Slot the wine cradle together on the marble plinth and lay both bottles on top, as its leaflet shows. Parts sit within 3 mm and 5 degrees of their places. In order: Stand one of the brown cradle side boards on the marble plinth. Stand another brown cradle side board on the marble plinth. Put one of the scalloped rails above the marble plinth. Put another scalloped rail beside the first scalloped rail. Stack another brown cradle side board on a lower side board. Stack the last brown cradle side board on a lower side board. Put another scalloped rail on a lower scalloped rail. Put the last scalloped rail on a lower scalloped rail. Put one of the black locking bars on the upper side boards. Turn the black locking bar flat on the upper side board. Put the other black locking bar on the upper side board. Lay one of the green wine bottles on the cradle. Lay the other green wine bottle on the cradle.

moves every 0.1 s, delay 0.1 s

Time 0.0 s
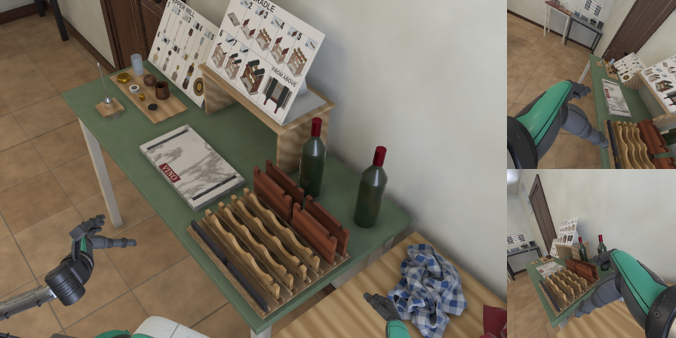C545 R549743380440553561545460580096t515488623i521606624m504606625r487607622l472604602e554802290 L416735435560548564575492435096t515512623i521394624m504394625r487393622l472396602e338761384

hold
R499497499 L499498499
R498492499e498491497 L498493498e498493500
R498485498501500499500e496484494 L498486498501500499500e496485500
R497479497e493477492 L497480498e494477498
R498477498e493473493 L498478498e494472497
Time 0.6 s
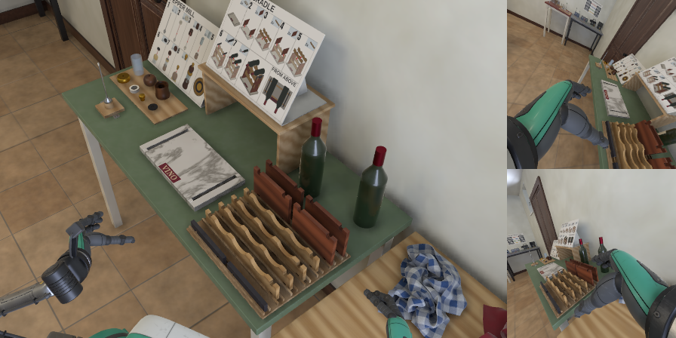C545 R549738379441553561545459579096t515488623i521606624m504606625r487607622l472604602e554798290 L415731435561547564575492435096t515512623i521394624m504394625r487393622l472396602e337758384

R499472499e493469496 L499474499e495468497
R500473500e493470497 L500473500e495467497
R500476500e493472496 L500476500e495469497
R500479500e493475495 L499479499e494471498
R500480500e493475495 L500479499e494471498
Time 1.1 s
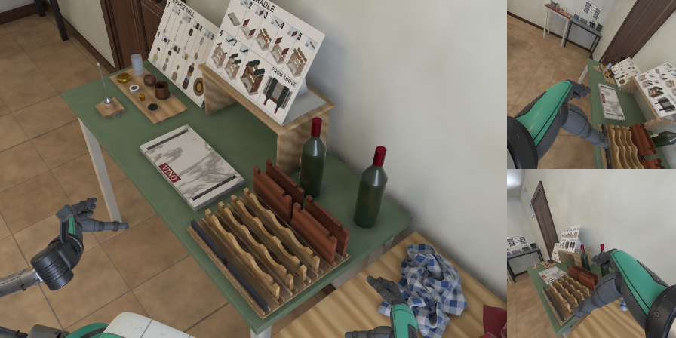C545 R548724379441553561545459579096t515488623i521606624m504606625r487607622l472604602e550783287 L414718434560547564575492435096t515512623i521394624m504394625r487393622l472396602e334742382

R500479500e493474495 L500478500e495470498
R500480500e493475495 L500480501e495471498
R500480500e493475496 L500480501e495471498
R501479500e493474496 L500479500e496470498
R501478500e494474497 L500477500e496470498
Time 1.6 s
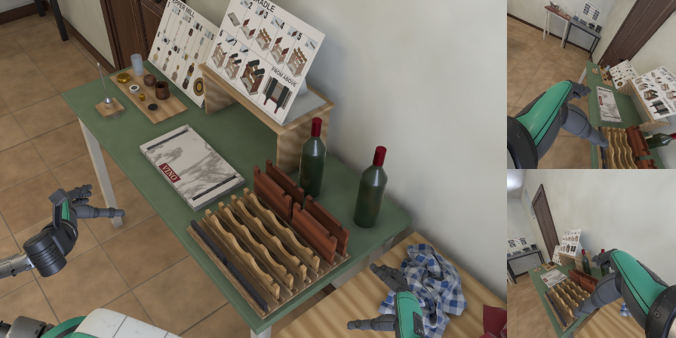C545 R548714379441553561545459579096t515488623i521606624m504606625r487607622l472604602e546769285 L414708434561547564575492435096t515512623i521394624m504394625r487393622l472396602e332726381

R500479500e494475497 L501478500e497471498
R500482501e494477497 L501480501e497473499
R501482501e494477497 L501481501e497474500
R501481500e494477498 L500481501e497474500
R501479500e495475498 L500479500e497472500
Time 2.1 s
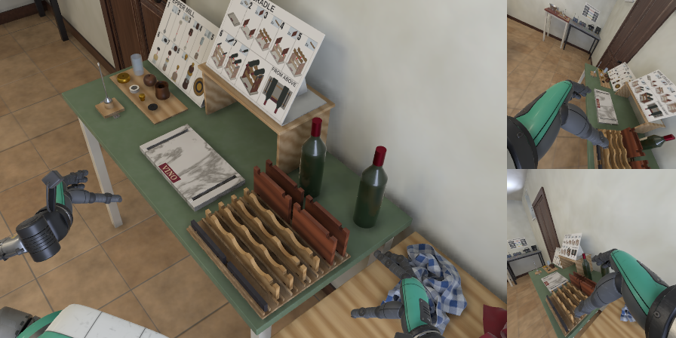C545 R549702379441553561545459579096t515488623i521606624m504606625r487607622l472604602e543756283 L415696435560547564575492435096t515512623i521394624m504394625r487393622l472396602e330711380

R500479501e495474498 L501479500e498471500
R501480501e495475498 L501479501e498472501
R501482501e495476498 L501481501e498473502
R501485501499500501500e495478496 L501484501499500500500e498474503
R501490501e496483496 L501489501e499481504
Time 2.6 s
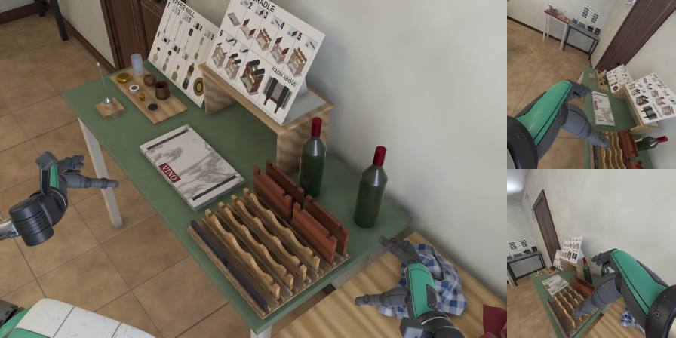C545 R549692379441553561545459579096t515488623i521606624m504606625r487607622l472604602e540743283 L415685435560547564575492435096t515512623i521394624m504394625r487393622l472396602e329697381

R501497501 L501495501500500501500e500491505
L501499501
R501499501 L501499501500500500500
hold
hold
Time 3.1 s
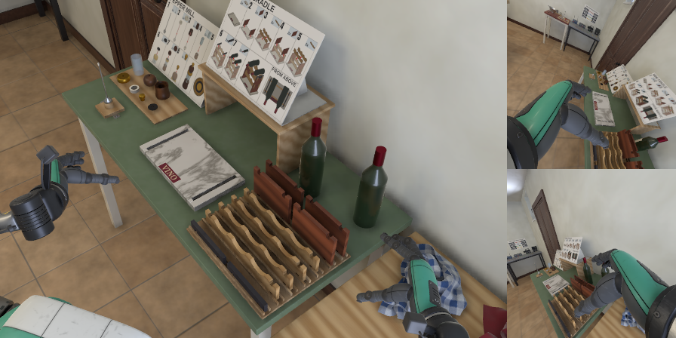C545 R550691380440553560545460580096t515488623i521606624m504606625r487607622l472604602e539739282 L416684435560548564575492435096t515512623i521394624m504394625r487393622l472396602e328692382

hold
B501503499
B504510498
B508519497
B512529495
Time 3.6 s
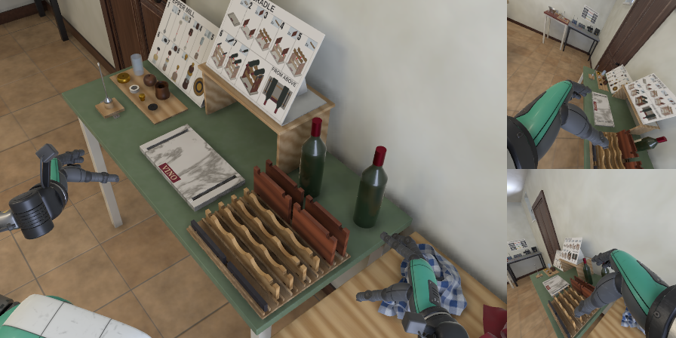C545 R549691381440552561545459579096t515488623i521606624m504606625r487607622l472604602e538739283 L415683437560548564575492435096t515512623i521394624m504394625r487393622l472396602e328692384

B515538493
B518546491
B521552490
B524557488
B526561488
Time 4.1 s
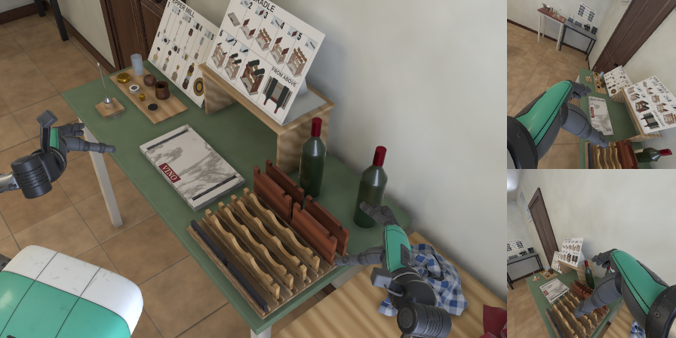C545 R542691398442553562547460578096t515488623i521606624m504606625r487607622l472604602e529739301 L410683458562548562574492433096t515512623i521394624m504394625r487393622l472396602e322692408

B526564488
B526565488
B526564487
B525561488
B523557489
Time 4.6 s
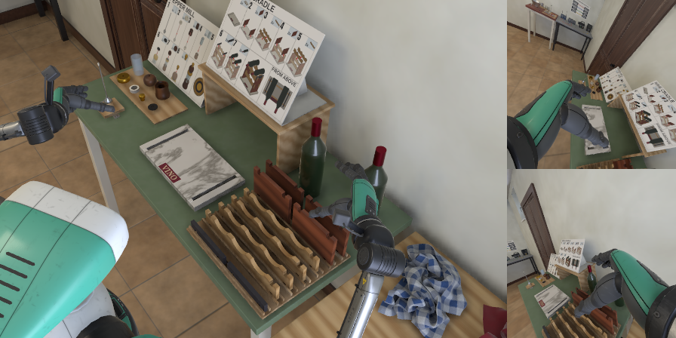C545 R532690430445553565551460576096t515488623i521606624m504606625r487607622l472604602e516739330 L403683496565548559570492429096t515512623i521394624m504394625r487393622l472396602e313692446

B521551490
B519545491
B515537493
B511528495
B507518497
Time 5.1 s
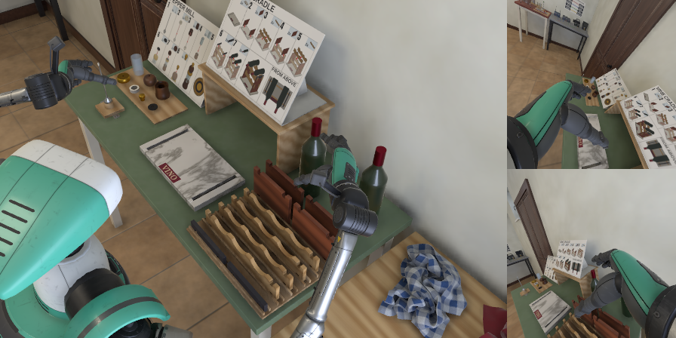C545 R527691451447553566554460574096t515488623i521606624m504606625r487607622l472604602e506739352 L400684521567548556568492427096t515512623i521394624m504394625r487393622l472396602e308692475

hold
hold
hold
hold
hold
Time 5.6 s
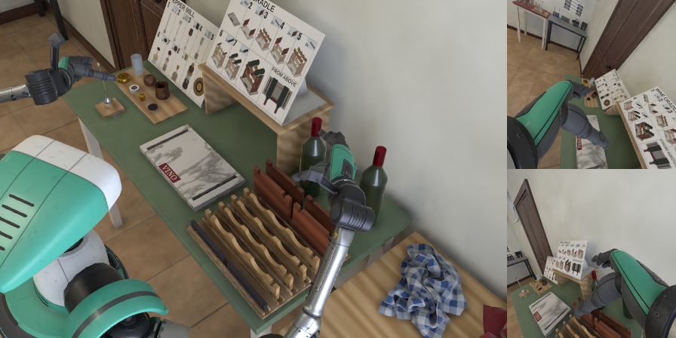C545 R527691452448553567554460574096t515488623i521606624m504606625r487607622l472604602e505739356 L400683522567548556567492427096t515512623i521394624m504394625r487393622l472396602e307692481

hold
hold
hold
hold
hold
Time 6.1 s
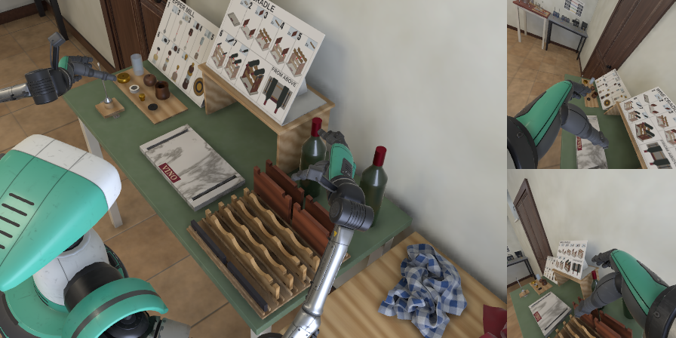C545 R526691453448553567554460574096t515488623i521606624m504606625r487607622l472604602e505739356 L400683523567548556568492427096t515512623i521394624m504394625r487393622l472396602e307692481

hold
hold
L501500502499502500500
L503501504498504500500
L505503507496507500500
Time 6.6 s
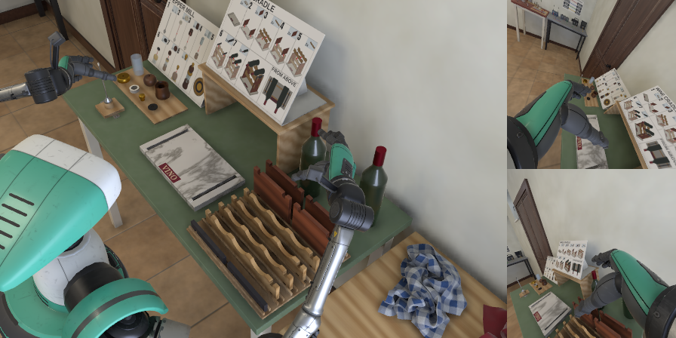C545 R526691453448553567554460574096t515488623i521606624m504606625r487607622l472604602e505739356 L400683523568549555566491426096t515512623i521394624m504394625r487393622l472396602e307692481

L507505511494511501500
L510507514493515501500e504522525
L515508516493518501500e507526530
L521509516493521501500e511528533
L528511515494524502500e516529535
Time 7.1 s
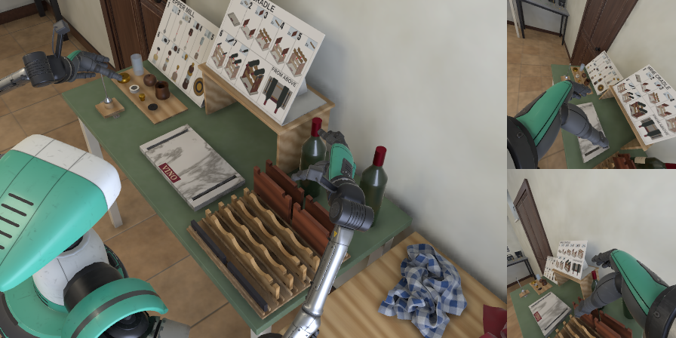C545 R526691453448553567554460574096t515488623i521606624m504606625r487607622l472604602e505739356 L406687529578555530546483413096t515512623i521394624m504394625r487393622l472396602e309701492

L535513513496528502500e523530537
L543514509498530502500e529530538
L549514504501532502500e536526538
L555514499504533502500e542524535
Re500500501 L560513491506533502500e547519531
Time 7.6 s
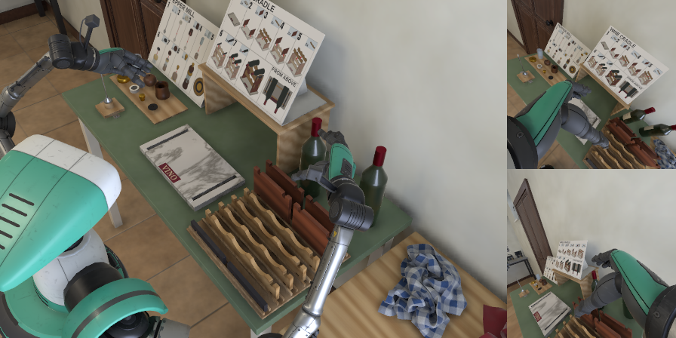C545 R526691453448553567554460574096t515488623i521606624m504606625r487607622l472604602e505739356 L428694531579559483495480402096t515512623i521394624m504394625r487393622l472396602e322717511

L563514484508533502500e550514527
L564511476511532501500e552509522
L562512471513531501500e552505517
L558511467514528501500e550501512
L553510465514526500500e546496507
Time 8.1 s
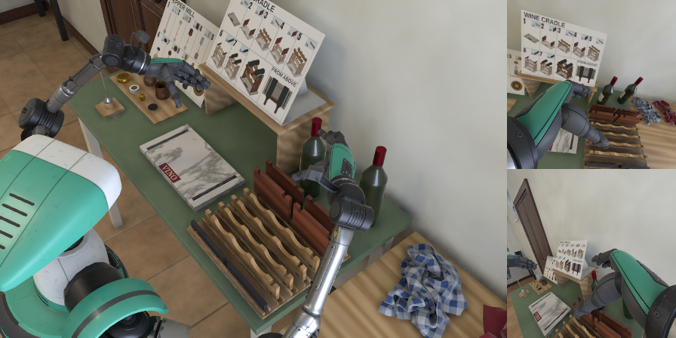C545 R526691453448553567554460574096t515488623i521606624m504606625r487607622l472604602e505739356 L457701520559567455445493417096t515512623i521394624m504394625r487393622l472396602e350724524

L547509464513523500500e540495504
L539509466513519500500e537493501
L531508471511516500500e531494499
L523504477509512499500e523493498
L516505484507508499500e514498499
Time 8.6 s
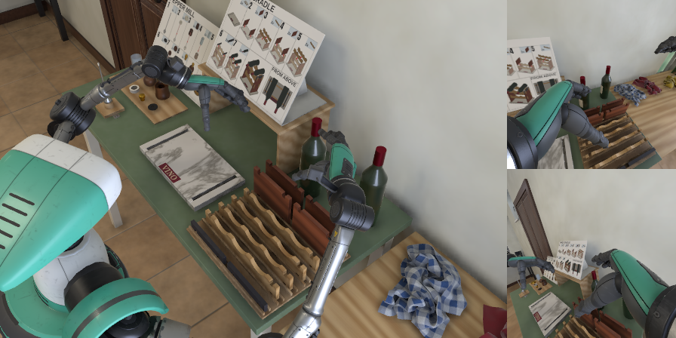C545 R527690453448553567554460574096t515488623i521606624m504606625r487607622l472604602e505739356 L481707501537580452415509449096t515512623i521394624m504394625r487393622l472396602e372721526

L508503491504505499500e510498499
L503500497
L500499499
hold
hold
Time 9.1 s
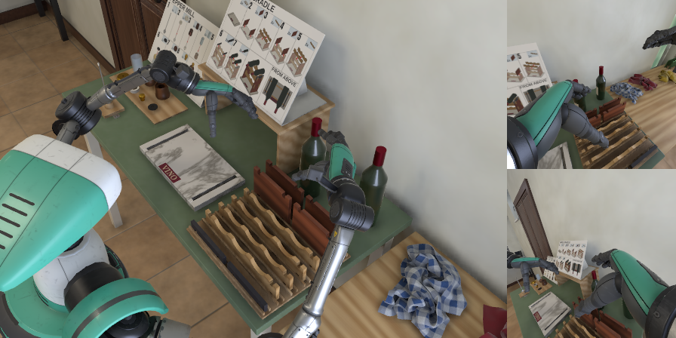C545 R526691453448553567554460574096t515488623i521606624m504606625r487607622l472604602e505739356 L484708497535582454412512455096t515512623i521394624m504394625r487393622l472396602e376720526

hold
hold
R502500495 L501501501i500502501r500505500l500503502
R504500488 L502503501t500493502i500504501m500502500r500506500l500504502
R508499477 L504506502t500498501i500502501r500501500l500501501
R511499467 L507509503t500494501i500505500m500507500r500504500l500503502
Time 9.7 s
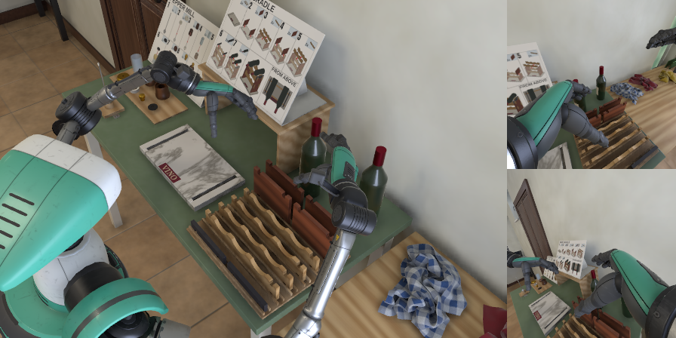C545 R527691449448553567554460574096t515488623i521606624m504606625r487607622l472604602e505739355 L485709498535582454412512454096t515509624i521398625m504395625r488398622l472399604e376720526

R515500458 L510513505t500495500i500506500m500512500r500505500l500506503
R516500455 L512517507t500492500i500508500m500512500r500507500
R515500457 L514520509t500490500i500505500m500511500r500510500l501508503
R513499463 L515522510i500507500m500506500r500507500l501508503
R509499473 L516523510i500510500m500505500r500510500l500508502
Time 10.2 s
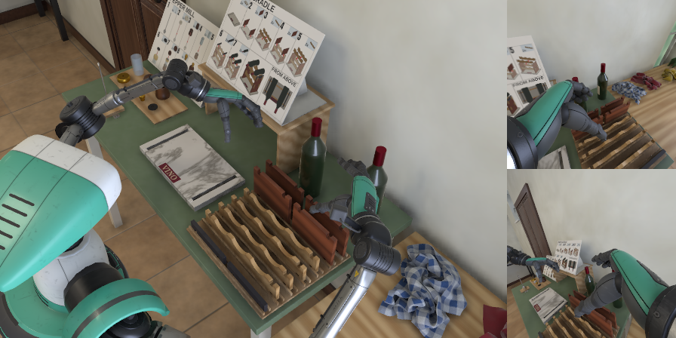C545 R535691428448552567554459574096t515488623i521606624m504606625r487607622l472604602e502739345 L491717501535582454412512455075t515498627i521406625m504410625r488407622l472407608e378723525

R505499483 L516524510t500497498i500507500m500505500l500508501
R503500492 L516524510t500492500i500505500m500505500l500505500
R501500498 L516524510t500488500i500507500m500507500r500506500l500504500
L516524510t500488500i500511500m500507500l500504500
L516524510500499500500t500490500i500507500m500507500r500507500l500507500
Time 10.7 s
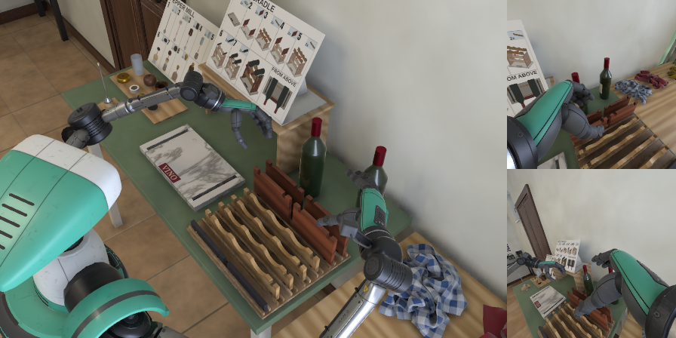C545 R537691421448553567554460574096t515488623i521606624m504606625r487607622l472604602e502738341 L499730506535582454412512455054t515487625i521418625m504418625r488417622l473417609e383729525

L515524509t500492500i500505500m500506500r500510500l500505500e508505498
L515524509t500497500i500505500m500505500r500507500l500504500
L515523509t500497500i500505500m500505500r500505500l500504500
L515524509t500497500i500505500m500505500r500505500l500504500
L515524509t500496500i500504500m500505500l500504500
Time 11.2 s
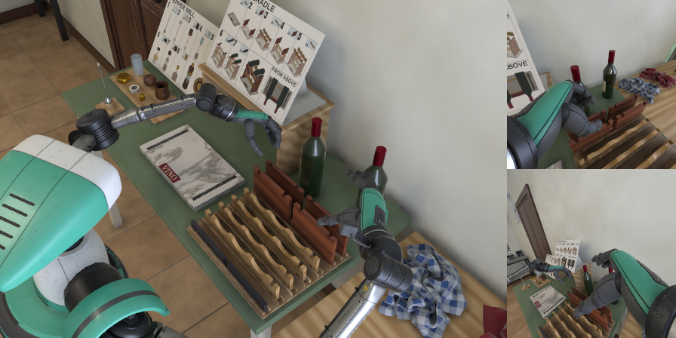C545 R537691422448553567554460574096t515488623i521606624m504606625r487607622l472604602e502738342 L508743511535582454412512454035t515478625i521428625m504427625r488428622l472425609e387733523

L514524509t500492498i500505499m500502499l500503500
L512523508t500499500i500501500m500502500
L510521507t500495499i500503500
L508518505t500491498i500505499m500503500
L507515504t500502500i500499500m500501500
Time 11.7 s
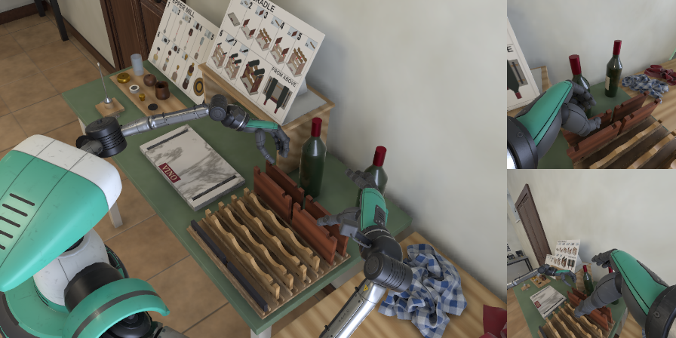C545 R537691422448553567554460574096t515488623i521606624m504606625r487607622l472604602e502738342 L514755515535582454412512454024t515472624i521433625m504432625r488431622l472429609e393737521

L505512502
L502510501m500499500
L501507501
L500504501
hold
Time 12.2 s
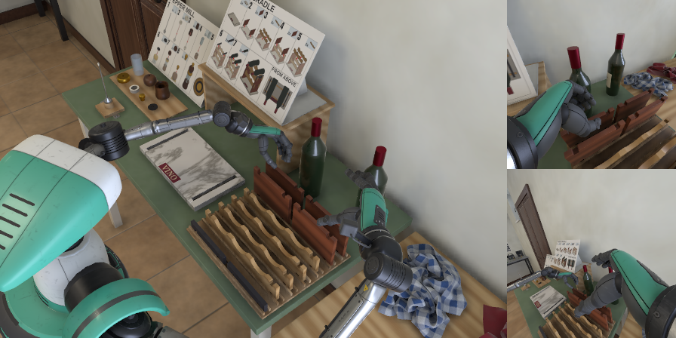C545 R537691422448553567554460574096t515488623i521606624m504606625r487607622l472604602e502738342 L516760516535582454412512454028t515475624i521432625m504432625r488431622l472429609e394740519

L500500500
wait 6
L503503500501500500500
L508507501501501500500
L513514502501502500500t500496500i500502500m500501500
L516521502502502499500t500499500r500502500l500502500
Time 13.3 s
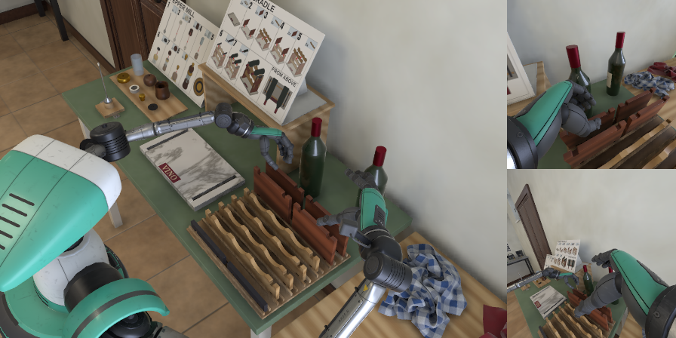C545 R537690422448553567554460574096t515488623i521606624m504606625r487607622l472604602e502738342 L518762516535582455412512455028t515475624i521432625m504432625r488431622l472429609e396741518

R500500500 L512528501t500497500e510507493
L504531501t500493498i500504499m500502499r500502500l500503500
L499529501t499500500i501500500m499500500
L499526500t500496500i500502500m500501500r500502500l500502500
L500519500t500503502i500500501
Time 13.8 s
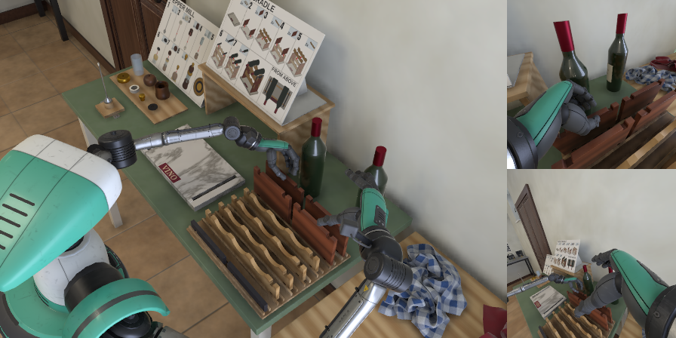C545 R537691422448553567554460574096t515488623i521606624m504606625r487607622l472604602e502738341 L522776517534583455411514457020t515469623i521435625m504434625r488434622l472432609e400745515

L500512500t500499500i500501500
L500506500t501492498i500505499m500503500
Lt500499500i500501500m500500501
Lt500502501m500501501
Li500501500m500502500r500503500l500503500
